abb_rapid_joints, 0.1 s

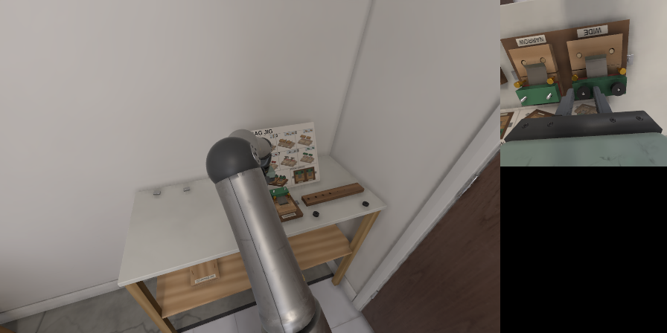R joints -17 43 -42 91 33 59 148, 597 -107 78, 1 0 -100, 5 100 1, 36. Torso joints 451. Base. Camera 16 123 677, 77 -25 -59, -31 -95 0
MoveAbsJ [-17.2,43.0,-42.1,90.7,32.9,58.7,148.1], vmax, fine, tool0;
g_MoveTo 36.3;
Set_torso [450.6];
Set_base [0.0,0.0,0.0];

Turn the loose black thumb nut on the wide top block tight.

MoveAbsJ [-17.3,42.8,-42.3,90.6,32.8,59.0,148.3], vmax, fine, tool0;
